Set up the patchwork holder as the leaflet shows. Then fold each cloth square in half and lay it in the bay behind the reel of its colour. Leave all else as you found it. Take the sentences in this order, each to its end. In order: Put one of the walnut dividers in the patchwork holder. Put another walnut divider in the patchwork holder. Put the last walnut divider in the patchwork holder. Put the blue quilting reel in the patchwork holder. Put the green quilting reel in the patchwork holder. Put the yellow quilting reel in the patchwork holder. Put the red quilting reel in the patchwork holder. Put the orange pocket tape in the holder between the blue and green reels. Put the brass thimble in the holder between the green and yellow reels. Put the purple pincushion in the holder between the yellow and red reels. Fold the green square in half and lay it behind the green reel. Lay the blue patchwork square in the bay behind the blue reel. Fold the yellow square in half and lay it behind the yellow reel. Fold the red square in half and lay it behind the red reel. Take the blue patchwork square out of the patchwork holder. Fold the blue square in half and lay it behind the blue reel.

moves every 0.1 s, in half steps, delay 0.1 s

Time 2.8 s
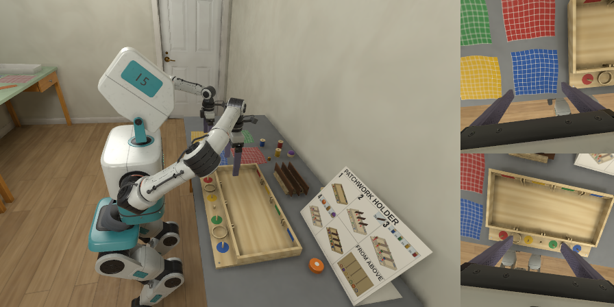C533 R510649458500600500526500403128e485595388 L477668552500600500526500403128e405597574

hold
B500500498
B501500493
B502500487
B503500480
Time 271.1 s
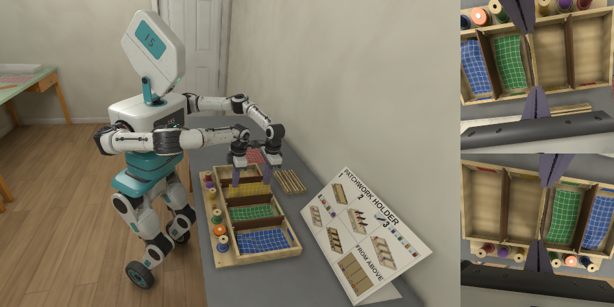C533 R516675454500600500522500402002e456595410 L552675462501600500478500598002e519605530

R496526511496500500500e508506512 L498526510496500500500
R495522518496500500500e509502516 L497522519493500499500e510500537
R495518522493500499500 L495516524493500499500
R494514527493500499500 L494512527493500499500
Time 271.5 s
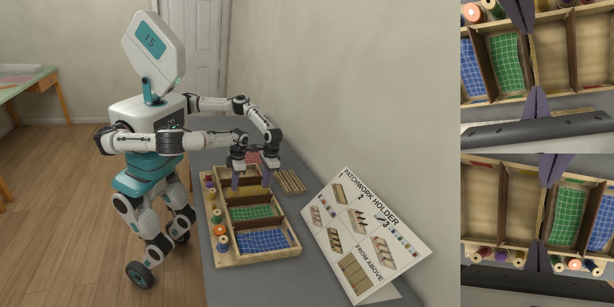C533 R515681456500600498522498402002e458596412 L552681464501600497478503598002e520607534

R493512529495500498500 L494512527495500498500
R493514527495500498500 L494514527495500498500
R494516525493500499500 L494516525495500498500
R495516522493500499500 L495516524493500499500
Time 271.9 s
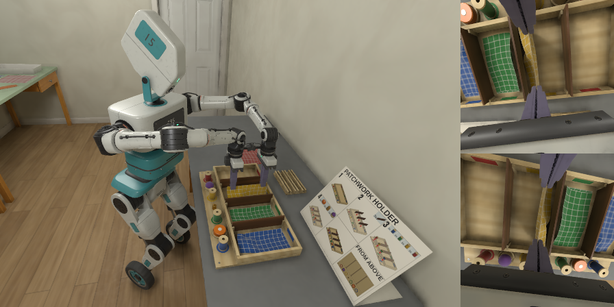C533 R514684462502600492522492403002e460596417 L550684470502600493478508597002e522607545

R496514520 L496514521
R496510515497500499500 L496510515497500499500
R497506508 L497506508497502499500
R498502505 L500504504
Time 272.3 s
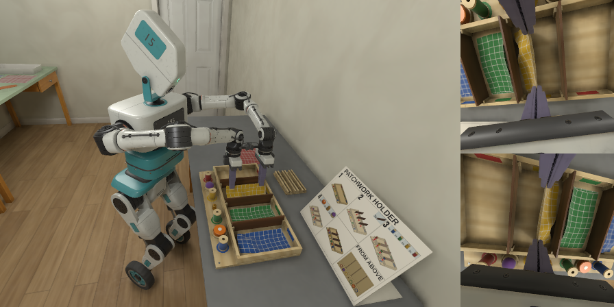C533 R513687467502599489521488403002e462597422 L549687475503599489478512597002e523608552

hold
hold
hold
hold
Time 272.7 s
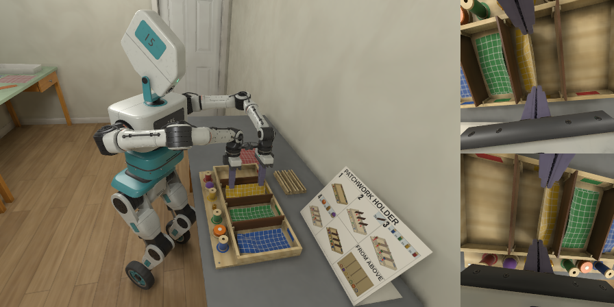C533 R513687467503599488522488403002e463597422 L549687475503599488479512597002e523609553

hold
L503500501
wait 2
R499504503498500501500 L500502504
R496508506 L499506507
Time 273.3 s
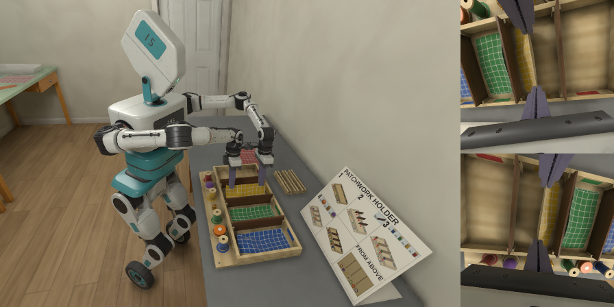C533 R513687467503599488521488403002e463597422 L549687475503599488479512597002e523609553

R496512511 L499512512
R495516513 L498516514
R496518515497500499500 L497518517497500499500
R495518518 L497518517
